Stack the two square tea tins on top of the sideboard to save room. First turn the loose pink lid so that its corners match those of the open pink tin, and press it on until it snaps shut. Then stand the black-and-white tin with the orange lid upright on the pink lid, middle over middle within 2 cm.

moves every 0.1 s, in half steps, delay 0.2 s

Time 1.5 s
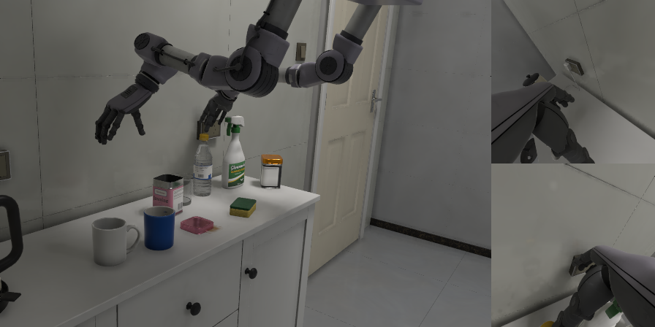C515 R469573658463593498481494598096t515488623i526605624m505606625r484606622l460602603e569514606 L424563551493598516578495563096t515512623i526395624m505394625r484394622l460398603e507515502

hold
R503492499
R507480499
R515462500
R523442501499502497500
R533426499500502496500
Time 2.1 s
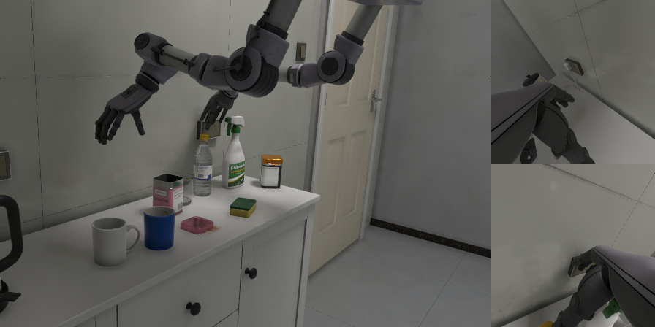C515 R471568658463593498481494598096t515488623i526605624m505606625r484606622l460602603e571515605 L423563551493598516578495563096t515512623i526395624m505394625r484394622l460398603e507515502

R541414496500504496500
R558422486498504495500
R574438475499504493500
R586470468499504493500
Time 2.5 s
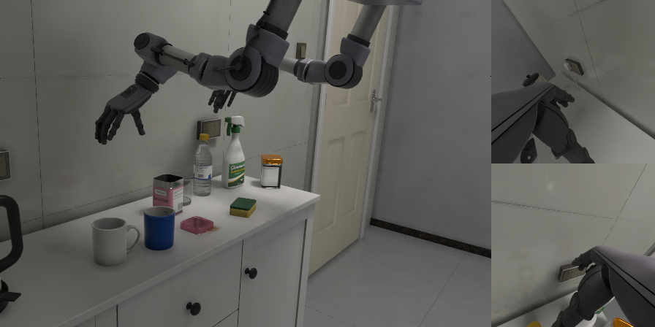C515 R480552657465594499484495599096t515488623i526605624m505606625r484606622l460602603e577517600 L423563552493598516578495563096t515512623i526395624m505394625r484394622l460398603e507515502

R591500461499504493500
R591526457499504493500
R587542455498504495500
R581554459498504495500
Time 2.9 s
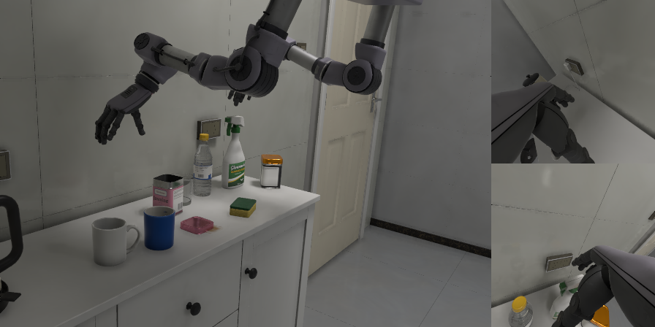C515 R499550649470595499487497599096t515488623i526605624m505606625r484606622l460602603e591520589 L424563552493598516578495563096t515512623i526395624m505394625r484394622l460398603e507515502

R579562463
R575570467
R571576472
R564582478
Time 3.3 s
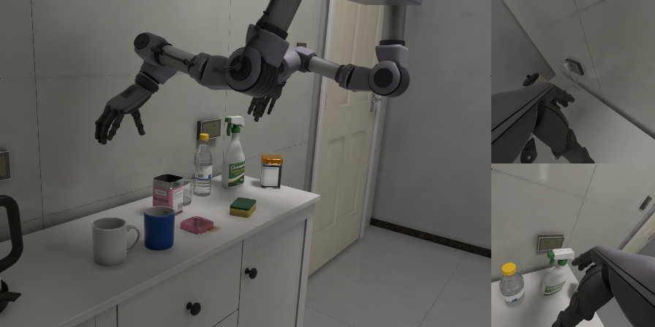C515 R514561641472596499488498599096t515488623i526605624m505606625r484606622l460602603e603519582 L423563551493598516578495563096t515512623i526395624m505394625r484394622l460398603e507515502

R557584483
R550578491
R539568495
R528552497
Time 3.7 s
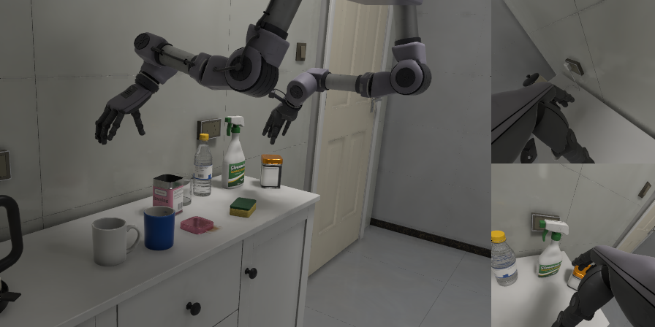C515 R529580637472596499488498599096t515488623i526605624m505606625r484606622l460602603e619517579 L424563551493598516578495563096t515512623i526395624m505394625r484394622l460398603e507515502

R516534498
R509520500
hold
hold
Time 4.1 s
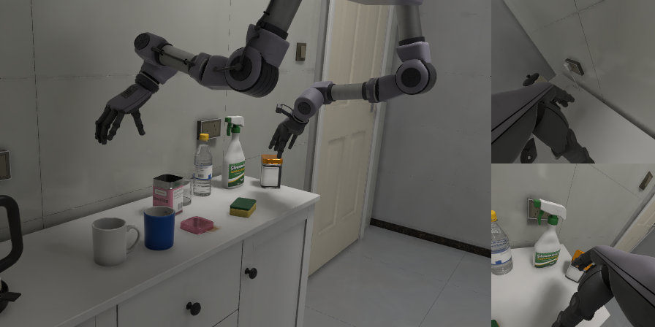C515 R533588636472596499488498599096t515488623i526605624m505606625r484606622l460602603e622516581 L423563551493598516578495563096t515512623i526395624m505394625r484394622l460398603e507515502

hold
B500500503
B500501511
B501502522
R501500498 B501503533
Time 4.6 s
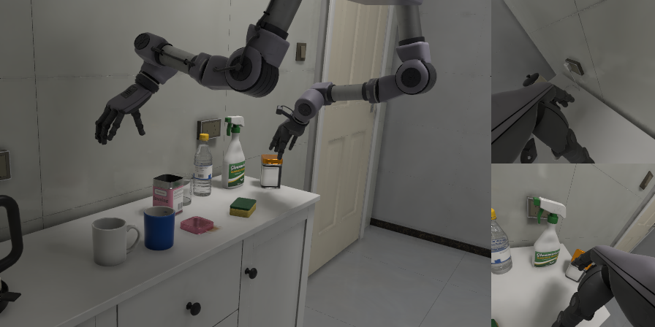C515 R532589636472596499488498599096t515488623i526605624m505606625r484606622l460602603e621516581 L423563551493598516577495563096t515512623i526395624m505394625r484394622l460398603e507515501

B502503544
B502504553
B502505561
B502506568
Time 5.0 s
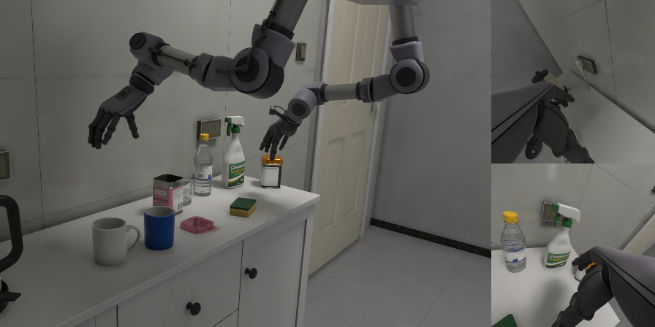C515 R522589630473596496477498597096t515488623i526605624m505606625r484606622l460602603e615516586 L423563533492598515570495571096t515512623i526395624m505394625r484394622l460398603e512515492

B502506573
B502506577
B502506580
B502507581
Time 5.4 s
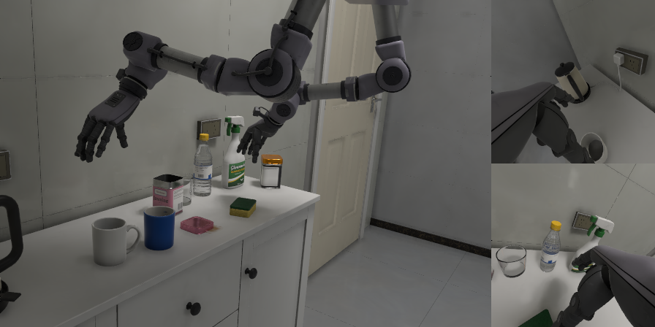C515 R504589616474596490458498591096t515488623i526605624m505606625r484606622l460602603e604516591 L426563500489598513554495584096t515512623i526395624m505394625r484394622l460398603e523515478

B503507580
B503506577
B502506572
B502506567
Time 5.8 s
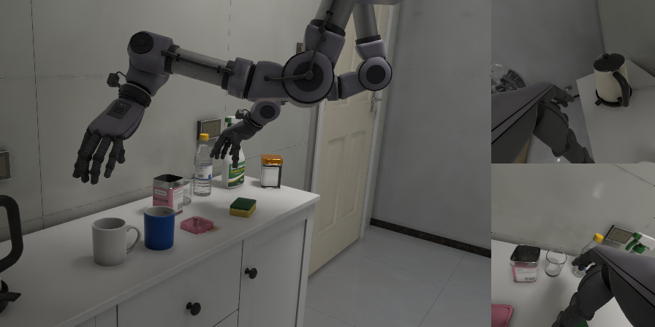C515 R487589594477596484437498578096t515488623i526605624m505606625r484606622l460602603e590516594 L439563464486598510532495594096t515512623i526395624m505394625r484394622l460398603e538515465

B502505560
B501504552
B501503541
B501502531
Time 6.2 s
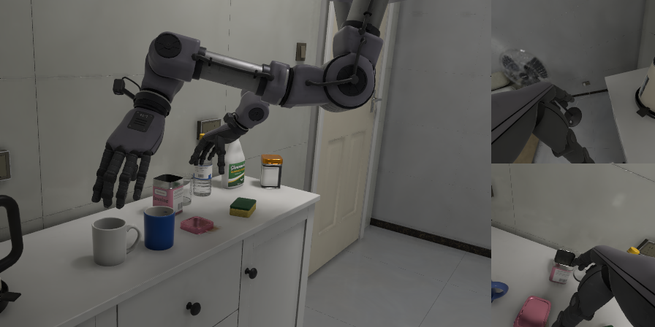C515 R477589574481596480424498564096t515488623i526605624m505606625r484606622l460602603e579516595 L456563437484598507514495599096t515512623i526395624m505394625r484394622l460398603e552515458

B501502521
B500501510
hold
hold
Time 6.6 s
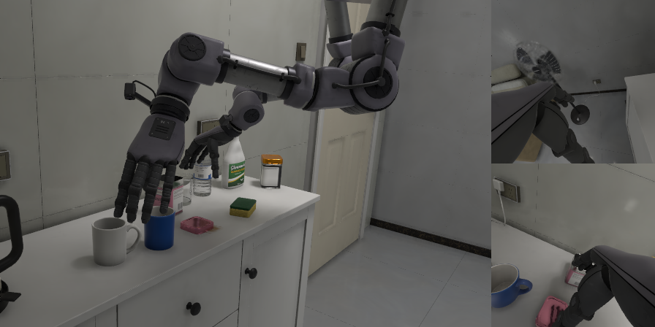C515 R475589566482596479418498558096t515488623i526605624m505606625r484606622l460602603e575516594 L464563427484598506505495600096t515512623i526395624m505394625r484394622l460398603e557515456

hold
hold
hold
R503514497
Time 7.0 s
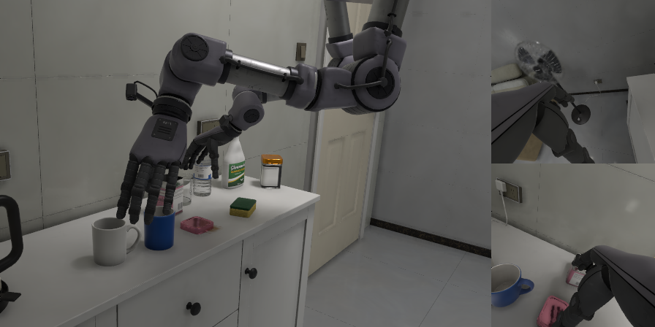C515 R475589566482596478418498558096t515488623i526605624m505606625r484606622l460602603e575516594 L464563427484598506505495600096t515512623i526395624m505394625r484394622l460398603e557515456

R509530495
R513550490
R516570489
R507586490
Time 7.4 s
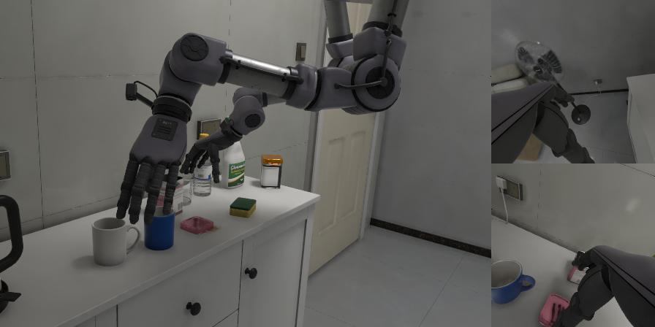C515 R476595565482596479418498558096t515488623i526605624m505606625r484606622l460602603e575517593 L465563427484598506505495600096t515512623i526395624m505394625r484394622l460398603e557515456

R495596496
R483592504
R478586510
R483568508
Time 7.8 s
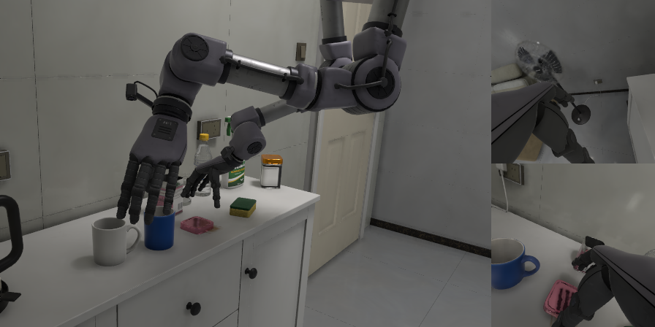C515 R476614564482596478418498558096t515488623i526605624m505606625r484606622l460602603e564519589 L465563427484598505505495600096t515512623i526395624m505394625r484394622l460398603e557515457

R494552504
R502540501
R502528501
R500512500
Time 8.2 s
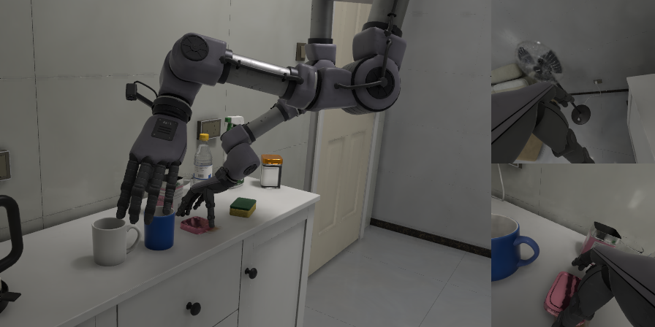C515 R474626565482596478418498558096t515488623i526605624m505606625r484606622l460602603e555520587 L465563427484598506505495600096t515512623i526395624m505394625r484394622l460398603e557515457

R500504500
hold
hold
Rt500503501i500497501m500497500r500496500l501498501
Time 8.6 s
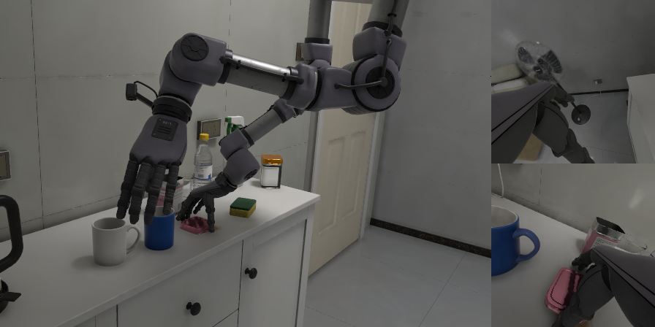C515 R474628565482596479418498558096t515488623i526605624m505606625r484607622l460602603e551521586 L465563427484598506505495600096t515512623i526395624m505394625r484394622l460398603e557515456

Rt500507501i499493501m500493500r501493500l501495503
Rt500510501i499490501m500490500r501490500l502493503
Rt500511500i499490500m500489500r501488500l501494503
Rt500510500i499491500m500489500r501487501l501494503
Rt500514501m500496500r501492501l501495502
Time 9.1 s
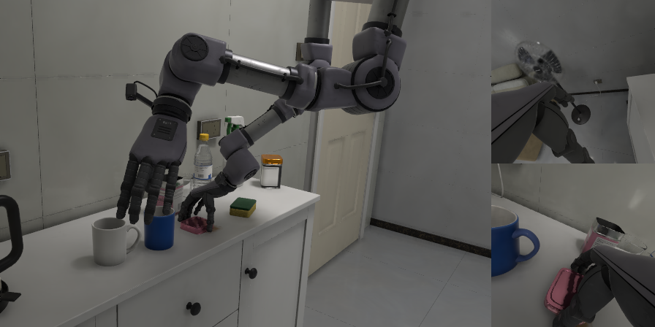C515 R473628565482596479418498558082t515498624i525595626m505596625r485599621l462595606e551521586 L464563427484598506505495600096t515512623i526395624m505394625r484394622l460398603e557515456

Rt502535498i499484501m500493500
Rt504555489i498473499m500487499
R503496497t505557486i498468498m500483498
R503482499t505556485i497465497m500480498r500492500l500498501
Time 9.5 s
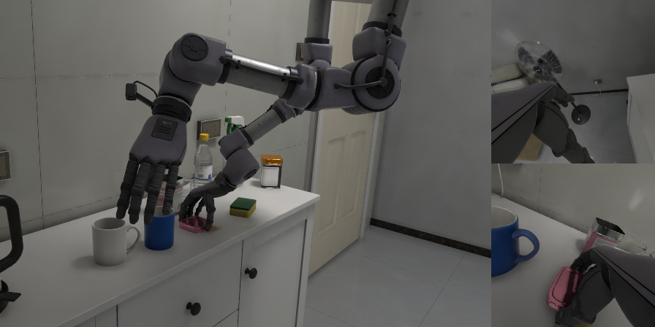C515 R473628565482596479418497558075t514504625i525594626m505595625r485594621l463590608e551521586 L464563427484598506505495600096t515512623i526395624m505394625r484394622l460398603e557515456

R501464503498504499500m500479498l501497501
R505450509500514500500t507555485
R511446514500524500500t507556484r500492501
R517450521500530500500
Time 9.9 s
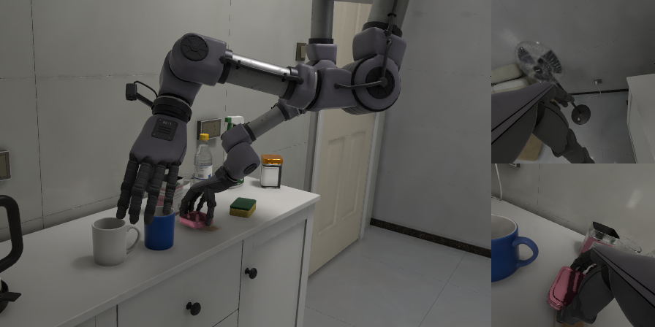C515 R474621566482596480421498562075t514504625i525594626m505595625r485594621l463587609e558520588 L464563427484598506505495600096t515512623i526395624m505394625r484394622l460398603e557515456

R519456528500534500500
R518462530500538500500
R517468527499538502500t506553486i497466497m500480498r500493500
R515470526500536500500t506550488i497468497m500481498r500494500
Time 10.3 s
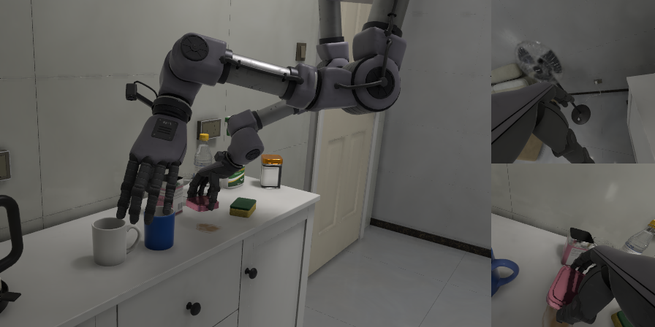C515 R478611571477596484439498579075t514505625i525594626m505595625r485593622l464587610e567519587 L465563427484598506505495600096t515512623i526395624m505394625r484394622l460398603e557515456

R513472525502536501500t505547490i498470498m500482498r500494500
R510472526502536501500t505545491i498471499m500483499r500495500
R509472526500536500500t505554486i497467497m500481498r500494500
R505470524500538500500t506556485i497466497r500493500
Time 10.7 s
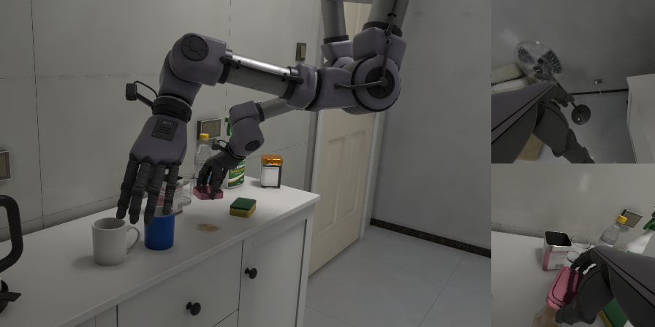C515 R481605577473596491462498592075t515504625i525593625m505594625r485592622l464587610e570518586 L465563427484598506505495600096t515512623i526395624m505394625r484394622l460398603e557515456

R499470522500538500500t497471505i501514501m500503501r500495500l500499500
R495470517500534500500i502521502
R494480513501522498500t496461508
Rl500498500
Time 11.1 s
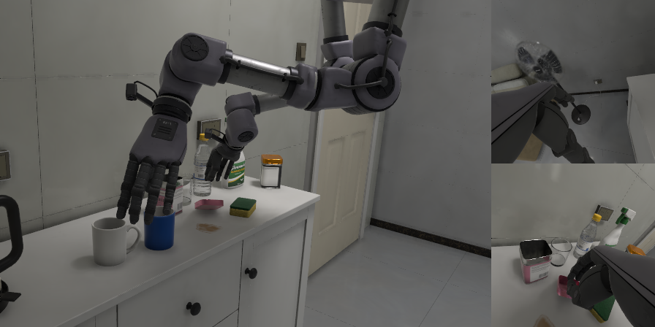C515 R481598582472596498488498599039t517526624i523578626m505581625r486584622l464586610e568518585 L465563427484598506505495600096t515512623i526395624m505394625r484394622l460398603e557515456

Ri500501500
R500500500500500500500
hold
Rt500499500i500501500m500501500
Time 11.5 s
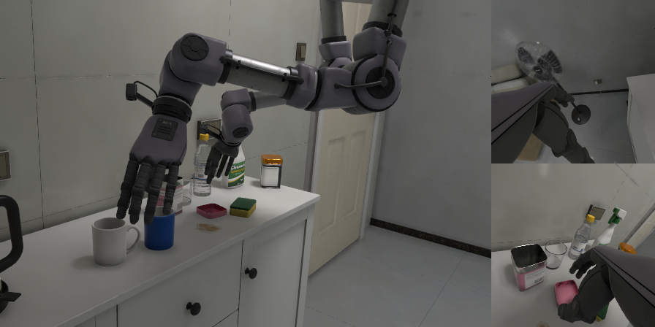C515 R481597583472596499492498600058t515511624i524583625m505583625r486584622l464584610e567519585 L465563427484598506505495600096t515512623i526395624m505394625r484394622l460398603e557515456

Rt500495500i500504500m500505500r500504500l499504500
Rt500492500i501508500m500508500r499507500l499507499
Rt500489500i501510500m500510500r499510500l498508498
Rt500490500i501509500m500509500r499510500l499507497
hold
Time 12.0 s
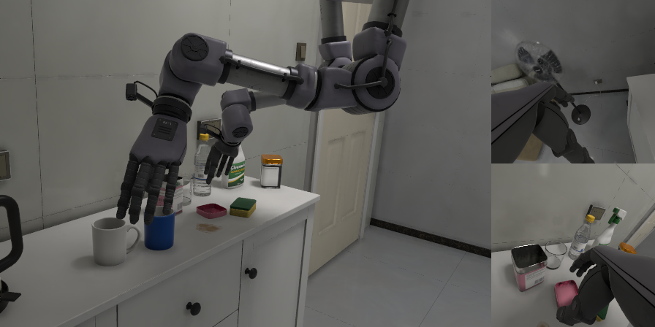C515 R480597583472596499492498600073t515503624i524591626m505591625r485591622l463591608e567519585 L465563427484598506505495600096t515512623i526395624m505394625r484394622l460398603e557515456

Ri500503500r500503500
hold
R502502501t500499500i500501500m500501500r500501500l499504498
R512506503500496500500t500496500i500504500m500505500r500504500l499507497
R521512507500490500500t500493500i501506500m500508500r499508500l498509496
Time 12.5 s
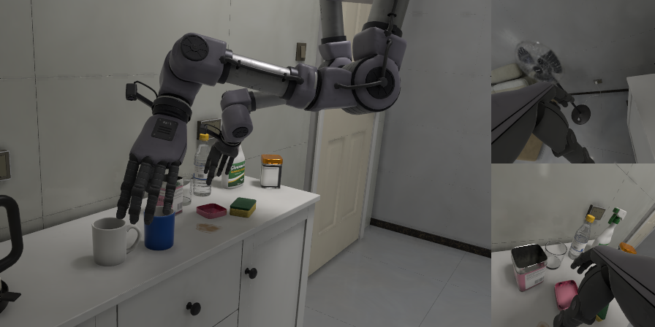C515 R481597583472596499492498600085t515496624i525597625m505596625r485597622l462592608e567519585 L464563427484598506505495600096t515512623i526395624m505394625r484394622l460398603e557515456

R527520514500482500500t500493499i501508499m500509500r499508500
R529526519500476500500t500495499l499505497
R525532524500470500500
R515538526500466500500
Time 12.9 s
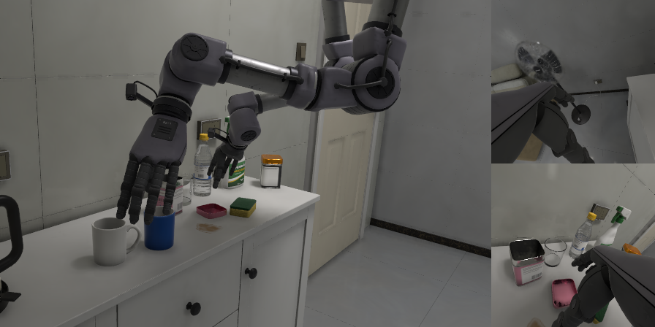C515 R486601585473596496481498598096t515488623i526605625m505606626r484606622l461601604e573517589 L464563427484598506505495600096t515512623i526395624m505394625r484394622l460398603e557515456

R501538527500466500500
R491538525500464500500
R482536522500464500500
R477540523500464500500
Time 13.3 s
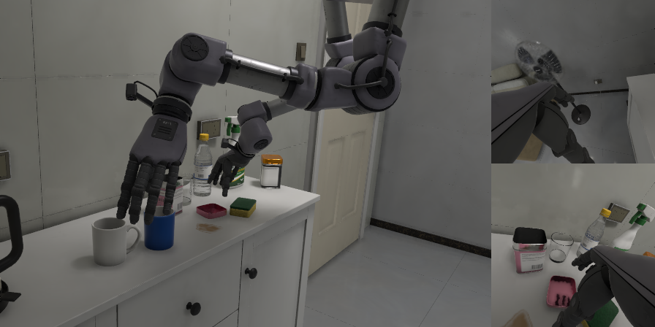C515 R487609590475596490456498590096t515488623i526605625m505607626r484606622l461599605e573517598 L465563427484598506505495600096t515512623i526395624m505394625r484394622l460398603e557515456

R476544520500466500500
R480550515500470500500
R488550508500482500500
R497544503
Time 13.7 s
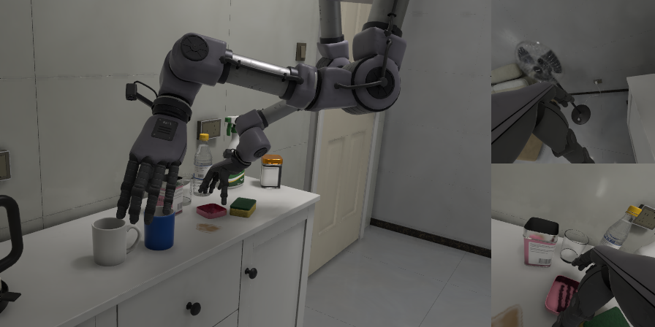C515 R482619594478596484435498576096t515488623i526605625m505607626r484606622l461599605e566518605 L465563427484598506505495600096t515512623i526395624m505394625r484394622l460398603e557515456

R501536498
R500526500
R500514500
hold
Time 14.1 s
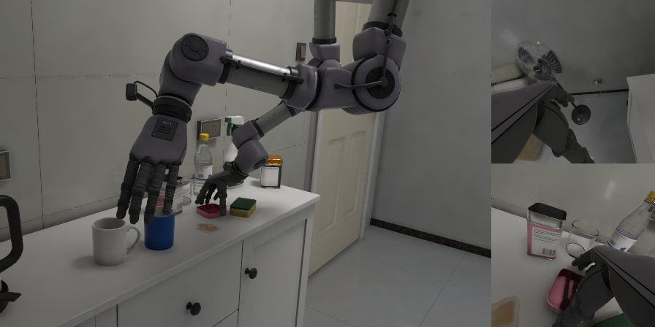C515 R482627594478596483433498575096t515488623i526605625m505607626r484606622l461599605e560519602 L465563427484598506505495600096t515512623i526395624m505394625r484394622l460398603e557515457

hold
hold
Rt500503501i500496501m500496500r500497500l501496502 L494500498498498504500
Rt500507502i499493501m500493500r501493500l502493503 L488498493496498509500
Rt500510501i499491500m500490499r501490500l502491504 L479498489495496515500
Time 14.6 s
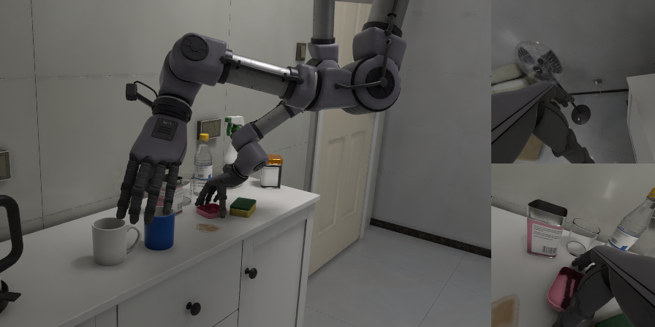C515 R482628594478596483434498575096t515488623i526605625m505607626r484606622l461599605e559519602 L464563427483598505505495600096t515512623i526395624m505394625r484394622l460398603e557515457

Rt500511501i499494499m500489500r501490500l502491502 L474498484494496519500
Rt500511500i500496498m500489500r501490500l501495501 L471494485493496521500
Rt500510499i500495499m500489500r501490500l501496500 L471492487492496523500
Rt500508501i500496501m500498500r500496500l500502500 L471494487494496524500
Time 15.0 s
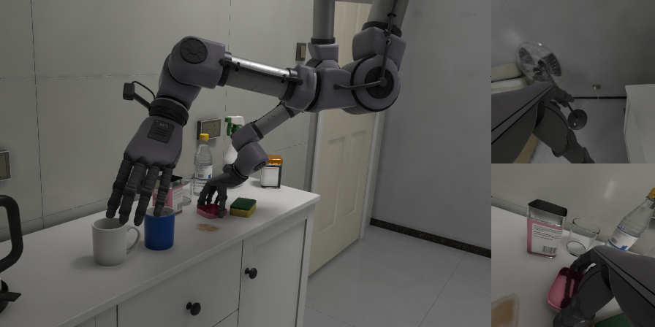C515 R482628594478596483434498575082t515498625i525593626m505596625r485596622l463588609e559519602 L460563425474597502503499600096t515512623i526395624m505394625r484394622l460398603e557515457

Rt501532499i499485501m500493500l499503500 L471494487494496524500
Rt503553491i498475499m500488499r500495500 L471490487496498524500
Rt504559486i498470497m500484498r500493500 L469490491496498524500
Ri498468497m500482498 L469490491495498526500
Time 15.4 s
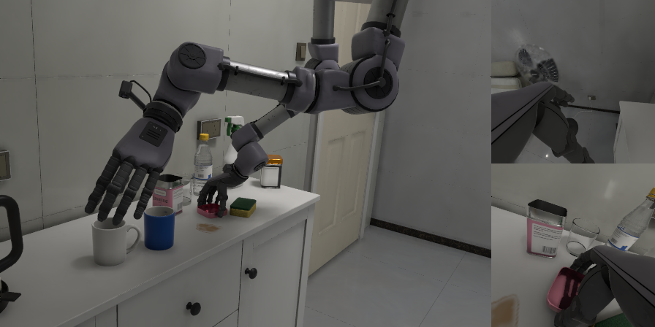C515 R482628594478596483434498575076t515501625i525592626m505593625r485592622l463588609e559519602 L452561422456590496500504600096t515512623i526395624m505394625r484394622l460398603e556515457

Rm500481498l500499500 L470488494495500526500
Rt507557485 L472488494498500525500
R500498500l500499500 L471488496498502525500
R500488500 L470486500499502528500
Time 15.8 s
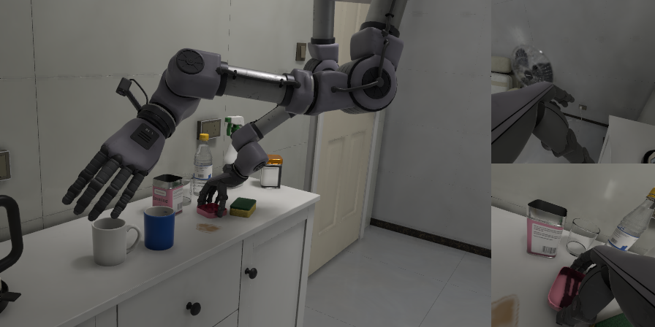C515 R482628594478596483434498575074t513503625i525592626m505593625r485592622l463587610e559519602 L445558420440580493498507600096t515512623i526395624m505394625r484394622l460398603e556515458

R500472500 L471484502499504528500
R500452500 L472484503499504528500
R499434497499500502500 L472484505501506529500
R498420495498496506500 L474484509503508528500
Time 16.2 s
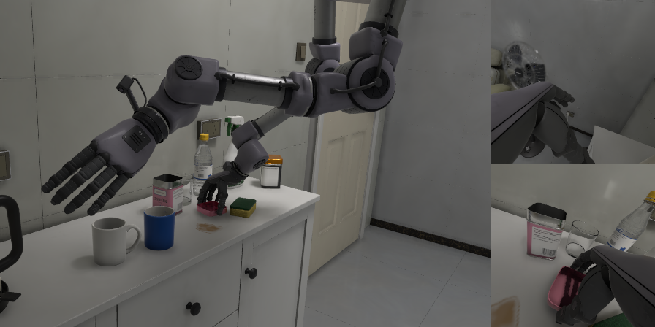C515 R482623594478596484434498575074t514503625i525592626m505593625r485592622l464587609e564518604 L438554420426567494499508600096t515512623i526395624m505394625r484394622l460398603e555515458

R497406492498494510500 L476484509503508528500
R496402489496494514500 L477486512502508525500
R496402485495492515500 L481488514504508521500
R493402482497492516500 L487490510503506514500
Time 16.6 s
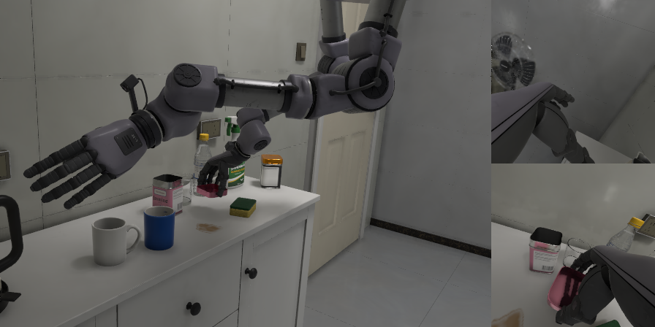C515 R481608594475595483432496573074t514503625i525592626m505593625r485592622l464587609e572515609 L433551421415552499502506600096t515512623i526395624m505394625r484394622l460398603e555515458

R492406479495492515500 L493494506502504510500
R491420481497494512500 L495496502
R492434483498496510500
R493454486
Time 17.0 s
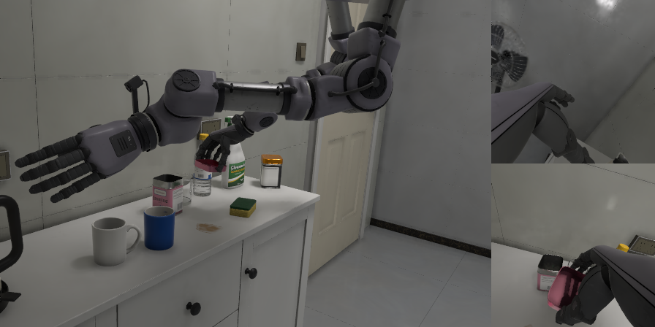C515 R480587590467592479429491570074t514503625i525592626m505593625r485592622l464587609e581510615 L429548424409542504507504600096t515512623i526395624m505394625r484394622l460398603e554515459

R496470489498498504500
R498486495
hold
hold
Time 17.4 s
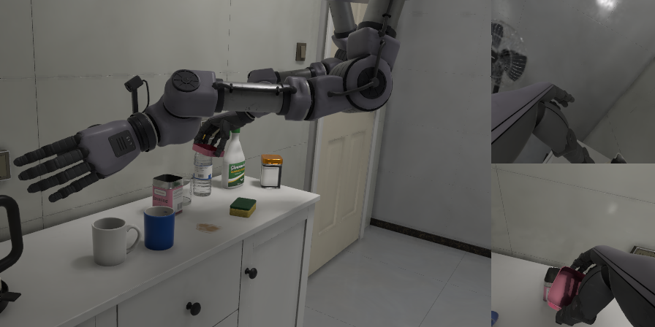C515 R478576586463590477428488568075t514503625i525592626m505593625r485592622l464587609e584508616 L429548424409541504507504600096t515512623i526395624m505394625r484394622l460398603e554515459

R491498496498498504500 L496498505501504507500
R482498492499496508500 L491496511503508512500
R471496487498494510500 L488492517504510515500
R465494480496492514500 L484490521506512520500
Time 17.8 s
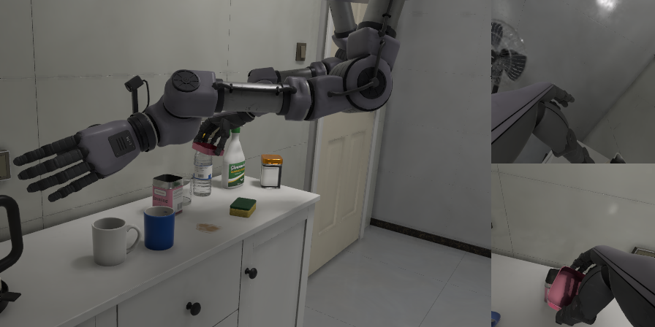C515 R477576586461589476427487568075t514503625i525592626m505593625r485592622l464587609e584509616 L429548425408538506509504600096t515512623i526395624m505394625r484394622l460398603e554515459

R446490468493486521500 L483488530509518524500
R433486458492482529500 L482488536512522527500
R429480452491478531500 L485490539515524526500
R437478449492478529500 L489492545516526524500
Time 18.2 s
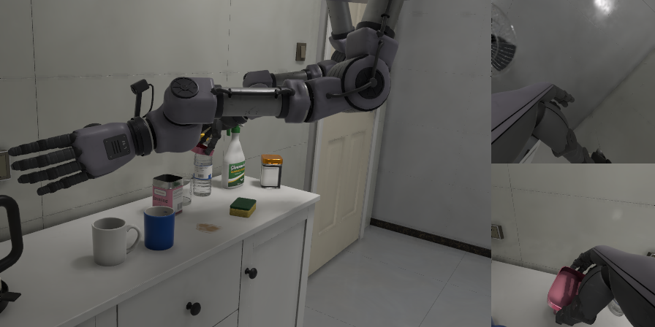C515 R467574580452582469424480562075t514503625i525592626m505593625r485592622l464587609e578512613 L425545430405523519519500598096t515512623i526395624m505394625r484394622l460398603e553515460

R453482458492482523500t507557485r500492500 L495494537513522516500
R463486464492484518500 L498496530510518511500
R472488470494486515500 L500500526509516508500
R474486469494486515500 L499500528509516510500
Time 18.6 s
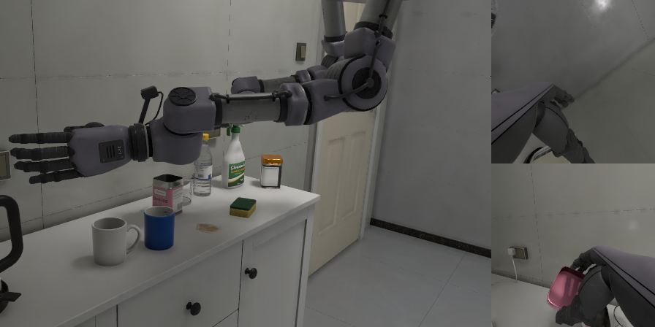C515 R455570570443570457421468552075t515503625i525592626m505593625r485592622l464587609e571516609 L423542440407506536536495593096t515512623i526395624m505394625r484394622l460398603e552515460

R468480458494482519500 L501498533512520512500
R463478449492478523500 L505498539516524513500
R466476448491476520500 L507502540517526512500
R477480453493478517500 L506502535514524508500
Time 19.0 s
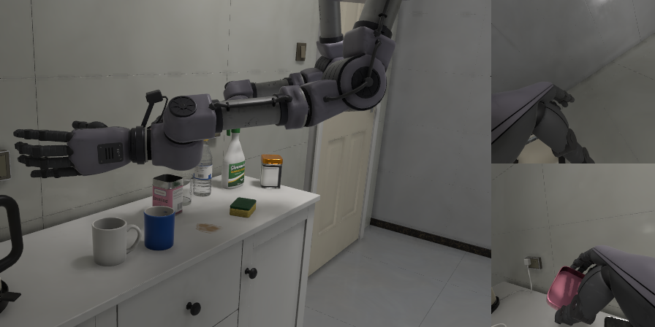C515 R448566562440560447420459544075t516503625i525592626m505593625r485592622l464587609e565518605 L423542447412495548548490587096t515512623i526395624m505394625r484394622l460398603e552515460

R481482459494480515500 L507502534513522506500
R481480453492478518500 L512504538515524505500
R481476448492476518500 L516504544518528504500
R486476446492472518500 L519506547518532504500
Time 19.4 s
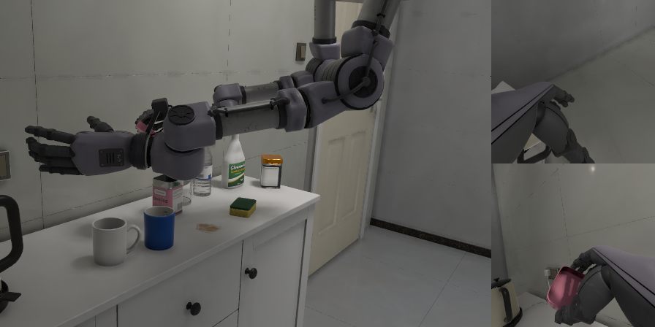C515 R443561551443549434419451533075t516503625i525592626m505593625r485592622l464587609e558519602 L426541455423484562564485576096t515512623i526395624m505394625r484394622l460398603e551515461

R490478443490470518500 L521506546519532502500
R493476445491470516500 L524508545520532500500
R499476447493470517500 L528508545520532498500
R503478447493468517500 L531510544519534497500
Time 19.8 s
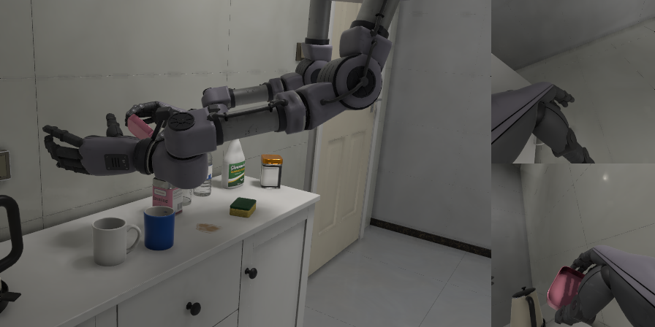C515 R440555538452537421421442520075t516503625i525592626m505593625r485592622l464587609e550520598 L430542466438473574579476557096t515512623i526395624m505394625r484394622l460398603e550515462

R506478450492468514500 L530508541519532495500
R508478451493468512500 L533508540520532494500
R513480455493468512500 L535510539518532493500
R516480457493468512500t504557485m500481497r500492500 L537510536517532492500
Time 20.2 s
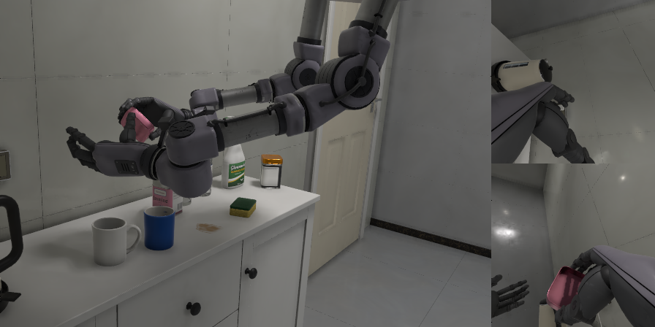C515 R442550527468528409425434506075t516503625i525592626m505593625r485592622l464587609e542520593 L437544475456462581589467532096t515512623i526395624m505394625r484394622l460398603e549515462

R518480458493468512500 L538510534517532490500
R521482461495466511500 L538510532517532490500
R524482465495466511500 L538510532516532489500
R524482469493466510500 L533506525513528490500
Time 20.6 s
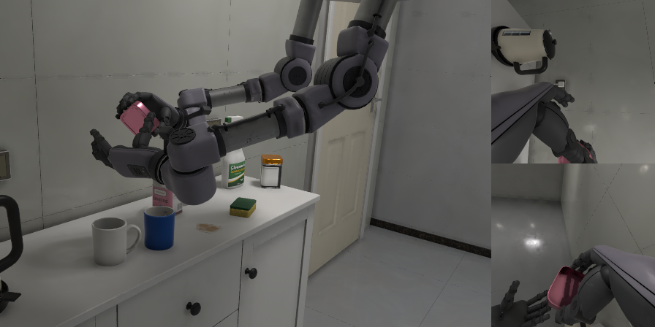C515 R446545517488521403432427493075t515503625i525592626m505593625r485592622l464587609e534519589 L446546483473453584591458506096t515512623i526395624m505394625r484394622l460398603e548515463

R525484472494468508500 L527506518510522491500
R523486477497472507500 L519504512507514494500
R520488485498476506500 L512502507503508497500
R515492491498482504500 L507502503501504498500
